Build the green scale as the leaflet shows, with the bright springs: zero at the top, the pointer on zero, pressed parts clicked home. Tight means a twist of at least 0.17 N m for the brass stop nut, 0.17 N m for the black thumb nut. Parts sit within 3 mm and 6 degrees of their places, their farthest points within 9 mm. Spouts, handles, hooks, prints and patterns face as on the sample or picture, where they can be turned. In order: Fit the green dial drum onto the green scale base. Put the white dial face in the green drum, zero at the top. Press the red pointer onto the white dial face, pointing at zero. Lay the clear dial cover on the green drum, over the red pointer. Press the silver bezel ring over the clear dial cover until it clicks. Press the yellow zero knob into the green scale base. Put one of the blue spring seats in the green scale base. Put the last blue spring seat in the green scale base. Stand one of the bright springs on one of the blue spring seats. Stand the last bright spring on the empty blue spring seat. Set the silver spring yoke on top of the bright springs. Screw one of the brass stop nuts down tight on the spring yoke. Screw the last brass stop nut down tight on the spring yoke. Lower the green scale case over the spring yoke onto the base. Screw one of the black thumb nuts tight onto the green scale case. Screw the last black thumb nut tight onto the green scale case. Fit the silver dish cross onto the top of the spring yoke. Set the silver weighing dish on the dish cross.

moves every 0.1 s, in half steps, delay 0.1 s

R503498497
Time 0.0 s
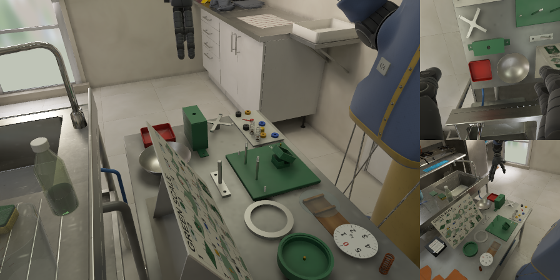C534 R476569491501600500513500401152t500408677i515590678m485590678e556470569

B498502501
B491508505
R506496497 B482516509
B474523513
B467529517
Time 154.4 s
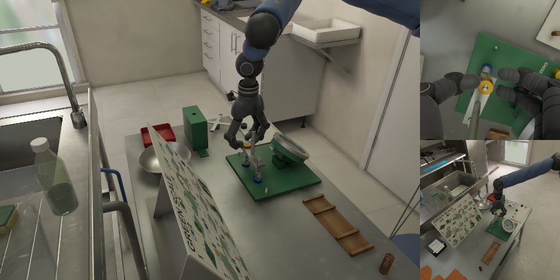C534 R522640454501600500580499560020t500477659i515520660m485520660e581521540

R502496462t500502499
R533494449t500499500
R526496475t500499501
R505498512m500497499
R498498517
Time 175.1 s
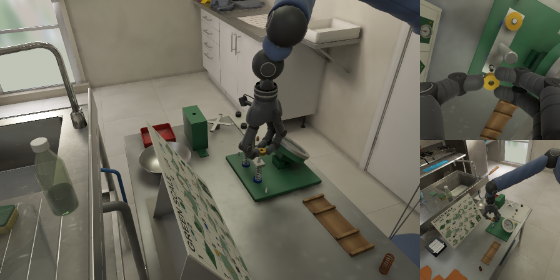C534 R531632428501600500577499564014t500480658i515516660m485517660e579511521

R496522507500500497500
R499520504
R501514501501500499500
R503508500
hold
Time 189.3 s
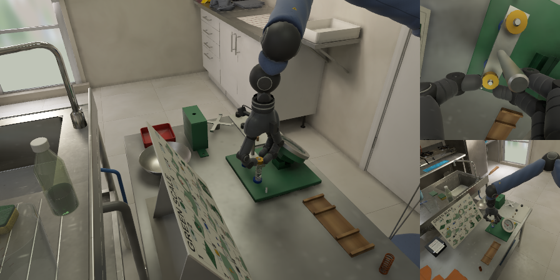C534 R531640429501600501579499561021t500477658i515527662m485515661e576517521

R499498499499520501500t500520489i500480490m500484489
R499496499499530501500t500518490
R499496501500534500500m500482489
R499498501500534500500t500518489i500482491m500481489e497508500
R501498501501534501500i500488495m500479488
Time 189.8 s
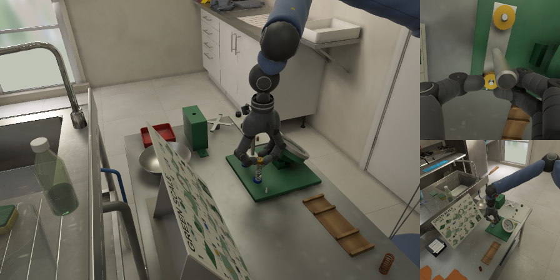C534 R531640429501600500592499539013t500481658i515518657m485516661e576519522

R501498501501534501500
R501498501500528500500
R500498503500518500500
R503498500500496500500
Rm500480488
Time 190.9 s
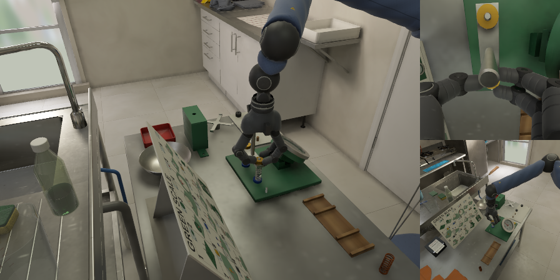C534 R531640429500600500598499521013t500481658i515518658m485516661e575520523

hold
Rm500480488
hold
Rt500514492i500491496m500485492
Rt500505498i500497499m500494498
Rt500499500i500501500m500501500
Rt500497500i500502500m500502500
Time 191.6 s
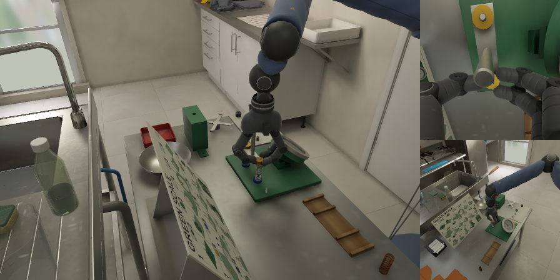C534 R531640429501600501599499516014t500481658i515518659m485516662e575520523

Rt500496500i500504500m500504500
hold
Ri500502500m500503500
Ri500499500
Ri500498500
Rm500502501
Rm500502501
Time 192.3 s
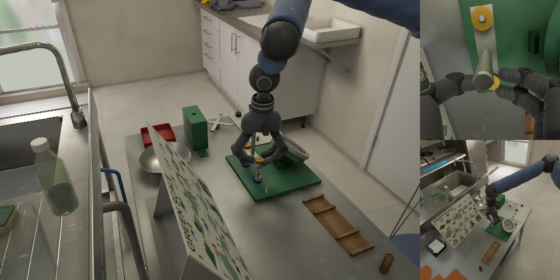C534 R531640429500600501599500516021t500477658i515520659m485520661e575520523

R503496497
Rm500502501
R503498497
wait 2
R503478500t500497500i500504500m500507500
R503456500500498500500t500488501i500513501m500517499
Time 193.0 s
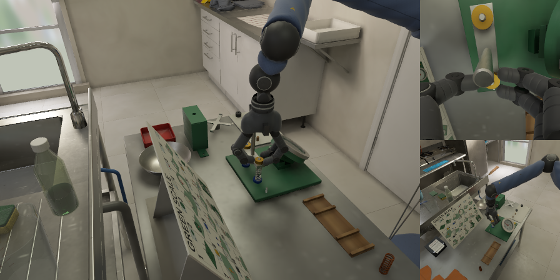C534 R531640429500600501599499516021t500477658i515520659m485521661e575520523

R497430506t500485506i500521512m500522509e514466505
R491412513501496501500t500481516i500524519m500522517e523450507
R480408528t500485516m500513515e533432505
R467418543500496500500e533440508
R452436559500494500500t500496504e524464519
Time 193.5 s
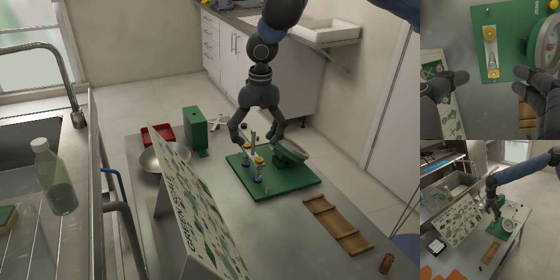C534 R526617435500600500598500519072t500453675i515547677m485548677e583505526

R443460572500494500500e513490525
R439480577500494500500e505502524
R439496580t500499499e501510520
R439502580501494501500t500499500
R439504580501494501500
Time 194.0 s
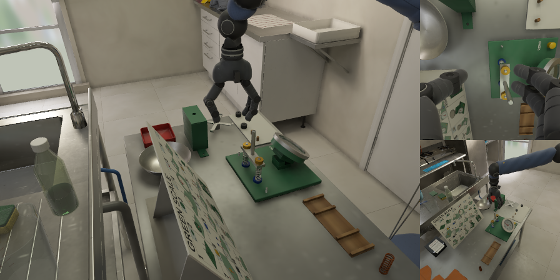C534 R508613456501600500597499525073t500451676i515547678m485548678e586504533

R439506582501494501500
R439508580501494501500
R438506578501494501500
R438506578
R443506575501496501500
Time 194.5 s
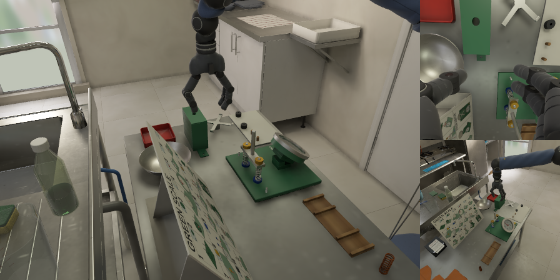C534 R491616479501600500596499529074t500451676i515547678m485548678e584509535

R448510569
R459524555502496504500
R469536537
R484540521501498501500
R495538509
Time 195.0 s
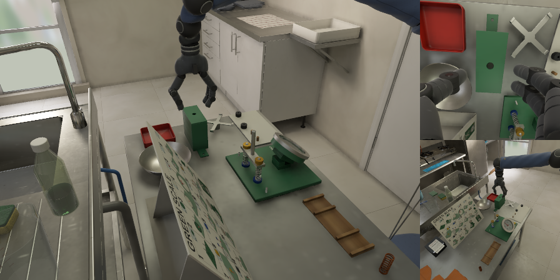C534 R480623492501600500595499532074t500451676i515547678m485548678e582514535

R501520501
R504504498
hold
hold
R504512498
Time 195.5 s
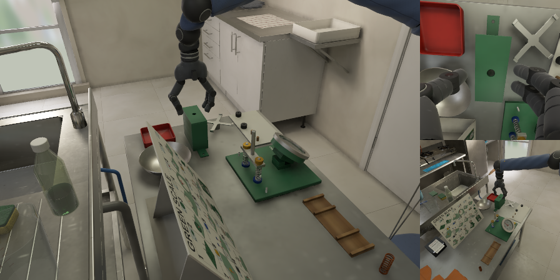C534 R480627493500600501595499533074t500451676i515547678m485548678e581517535

R507528498500502500500
R507542498
R504546498
R501540499
R503524497
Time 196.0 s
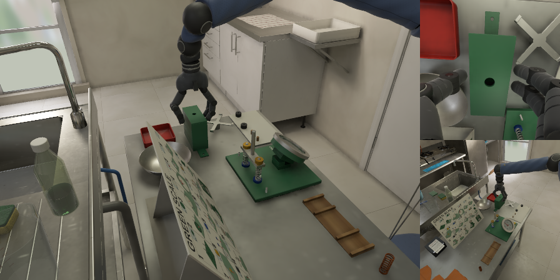C534 R480638493501600501595499532074t500451676i515547678m485548678e579523537

R504508498
hold
R503496500
hold
Rt500504496i500495494m500495494
Rt500505494i500494492m500494492
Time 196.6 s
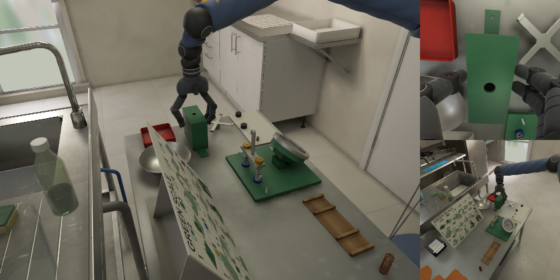C534 R480640493500600500595499532074t500451676i515547678m485547678e579524537

Rt500506493m500494493
Rt500505492i500496492m500496492
Rt500505493i500496493m500495493
Rt500503494i500495492m500496492
Rt500502498i500497497m500501500
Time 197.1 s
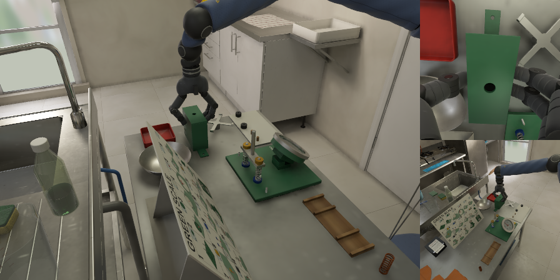C534 R480640493500600500595499532056t500460666i515538665m485538665e579524537

Rt500503504i500497501m500497501
Rt500510503i500494502m500493501
Rt500515500i500489500m500488498
R504494498i500489498
R503482497t500515493i500488494m500487494
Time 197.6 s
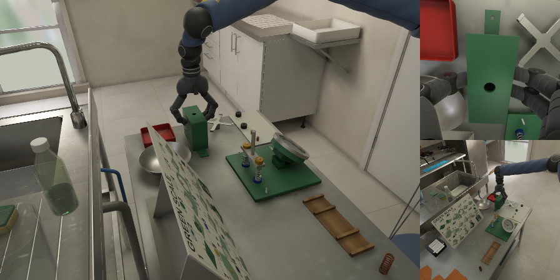C534 R481639493500600500595500532053t500462669i515537666m485537666e579523537

R504462496
R512434489m500489494
R523414478t500516493i500490497
R535412461
R547422448
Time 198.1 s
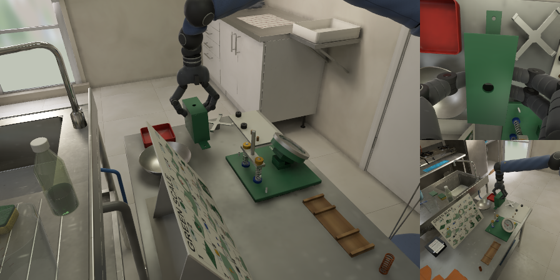C534 R482628491500600500595500532052t500461667i515535663m485536663e581517538

R555434439
R558440436
R559442435
R559442435e510468482
R560440433e517448472
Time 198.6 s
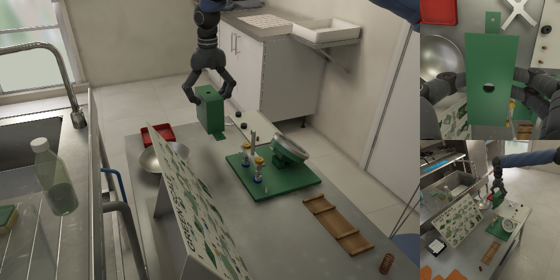C534 R496610475500600501595500532052t500461667i515536663m485536663e586508538

R560440433499498499500e518448471
R559440435e514460475
R559442435e517456469
R558442436e522446463
R559442435e518456465
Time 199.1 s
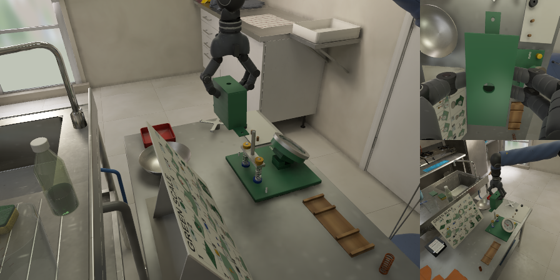C534 R513594455500600500595500533052t500461667i515536663m485536663e594490530

R556448438
R551460444501498499500t500516494i500491498m500490497
R541492454
R535522461
R521538476
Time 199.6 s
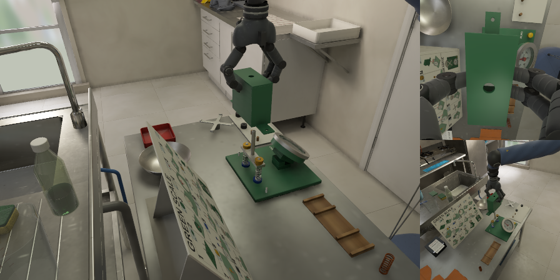C534 R526587440500600501594500533052t500461666i515536664m485536663e595486525

R510534492
R504518498
hold
hold
hold
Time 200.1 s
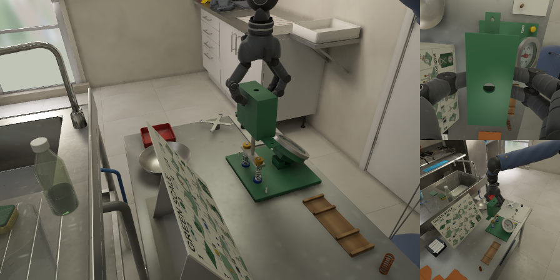C534 R528593438500600501594499533052t500461666i515536664m485536663e593489525

R503514500e493508502
R501536501500500503500e487518502
R501560501503500503500e480530501
R503574500503500503500e474538499
R503576500e473540500
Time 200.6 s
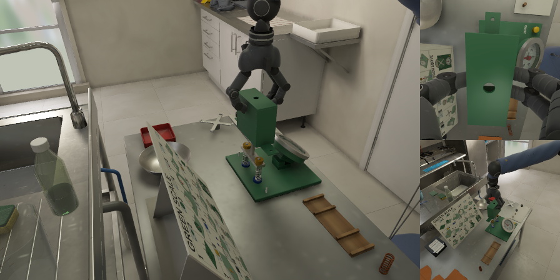C534 R528604439499600502594500533052t500461666i515536664m485536663e590493525

R504570501500500503500e476540503
R503564500e477538501
R504556498
R504544498
R503532500
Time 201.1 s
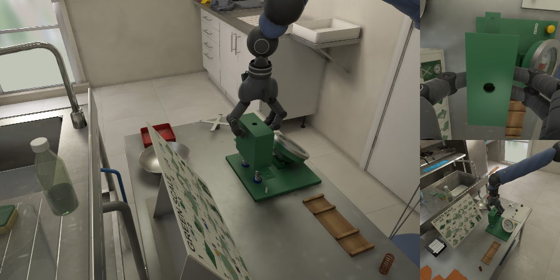C534 R528622439498600503594501533052t500461666i515536664m485536663e585501526

R503526500t500516493i500491498
R504520498
R503508497
R503500500
R503496500
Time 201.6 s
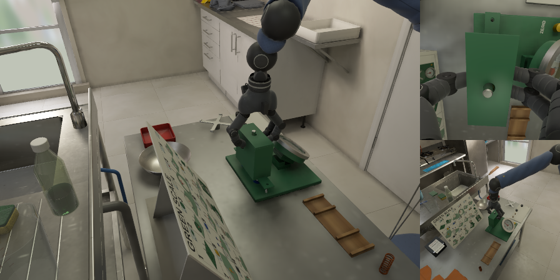C534 R528629439498600503594501533052t500461666i515536664m485536663e583505526

hold
hold
R503502497501500499500
R503508497
R501510499501500499500
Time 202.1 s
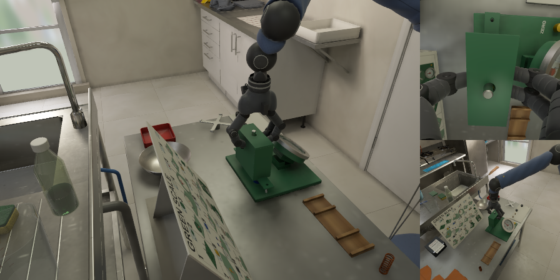C534 R528630439499600503594500533052t500462666i515536664m485536663e583505525

R501506499
hold
hold
R503494500
hold
hold
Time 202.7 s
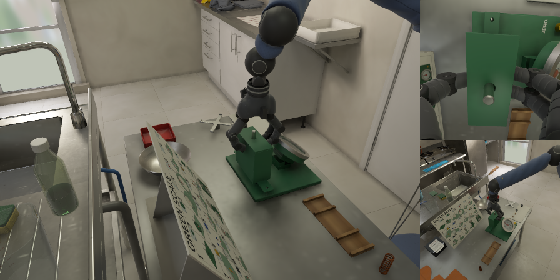C534 R528632439500600503594499533052t500462666i515536664m485536663e582507525

hold
R501500499
R503506497
R504510498
R503508500
R503504500e497504494
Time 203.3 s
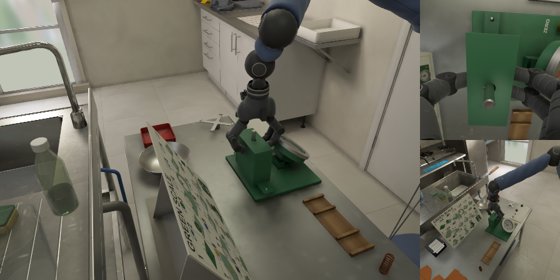C534 R528634439499600503594499533052t500462666i515536664m485536663e581508525

hold
Rt500516493i500491499
hold
hold
R501498499t500512495i500493499m500492498
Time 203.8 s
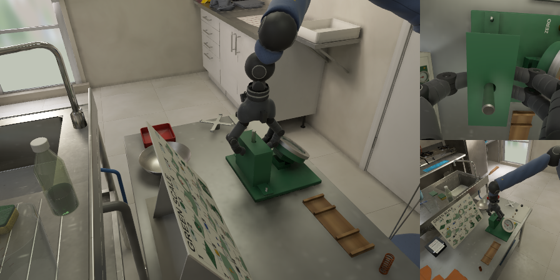C534 R528635439500600504594499533052t500462666i515537665m485537664e581508524

R503500497t500504499i500497500m500497500
R504500498t500499501i500500501m500500501
R503496500t500498504i500502504m500502504
R503488500t500498505i500503506m500503506
R503478500t500497507i500504507m500502506
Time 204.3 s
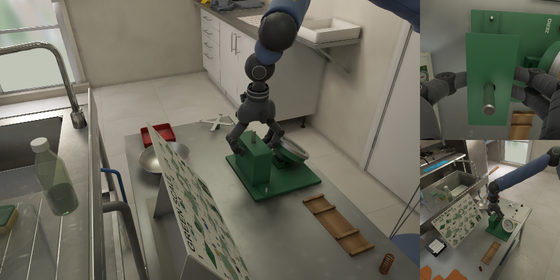C534 R528635439500600503594499533057t500459668i515539667m485539666e581508524

R503464500t500496506i500505507m500505508
R501454499t500497503m500504505
R503458497t500499500
R504472498
R501484499t500499500
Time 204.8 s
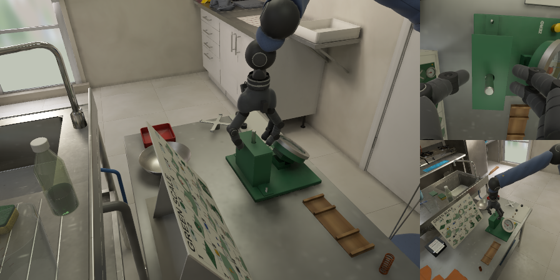C534 R528627439499600503594500533067t500455674i515544675m485545675e584504525

Rt500499500
hold
hold
R504480501t500505493i500492487m500491487
R503466506t500510487i500488485m500488485e509484502
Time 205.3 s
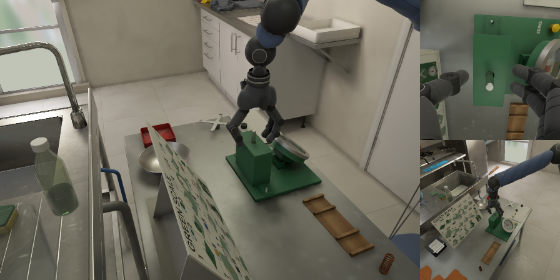C534 R528626439500600503594499533067t500454674i515544675m485545675e584503525

R503470521t500511486i500489487m500489488
R502486540500498500500t500509490i500490494m500490495
R499502561t500505496i500492499m500492499
R497514578500496500500t500503499
R499520591500494500500t500503501i500496500e518518567
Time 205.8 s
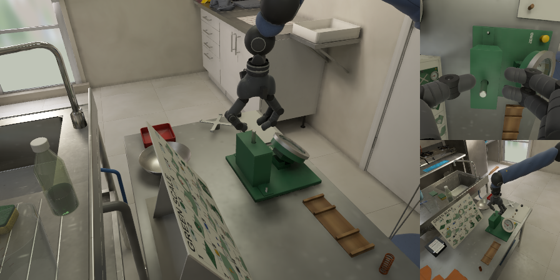C534 R527621447499600503594500534037t500468658i515528660m485528660e587501532

R499522596500496500500t500505501e522518571
R498520598500496500500t500501499i500497499m500497499e522524574
R497522599500494500500t500504497i500494498m500494498e518544581
R497524602500494500500t500501499i500499499m500499499e519558584
R498524601500494500500t500502501i500502501m500501501
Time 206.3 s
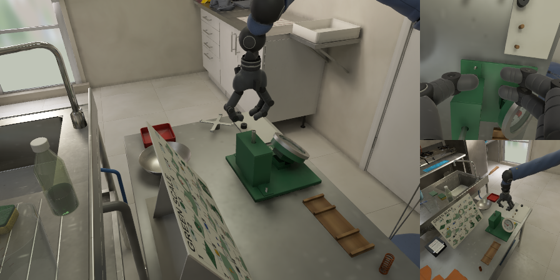C534 R526628477499600502592500540026t500473657i515522659m485522659e595511558

R498520598500494500500i500503501m500503501
R500520599500494500500
R498522601501494499500i500501500e530528556
R497522602501494499500e530528554
R497522599501494501500
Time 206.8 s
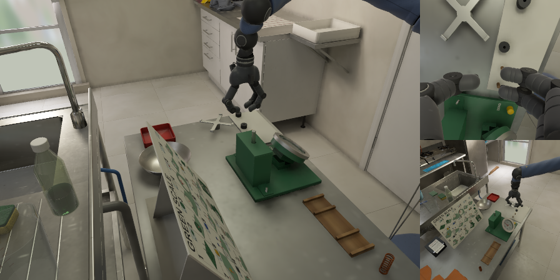C534 R525635505500600501589499545028t500474659i515524660m485524660e604520576

R498524598501496501500e530556559
R496522594500496500500e527560554
R497524587500496500500e525542541
R498532568501496501500
R501544550e507538519
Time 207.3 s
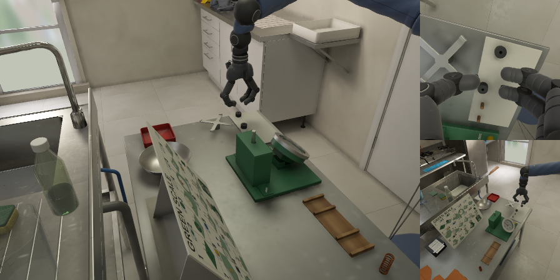C534 R524642529501600500587500549028t500474659i515524660m485524660e611530589

R503546527e498548514
R501540511e493540507
R501520501500498500500
hold
hold
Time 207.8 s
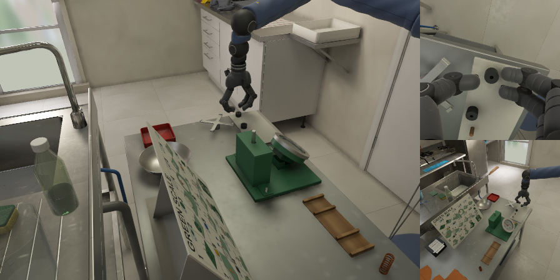C534 R524653537501600500586499550028t500474659i515524660m485524660e612538592

hold
R501498499
hold
hold
R501496499
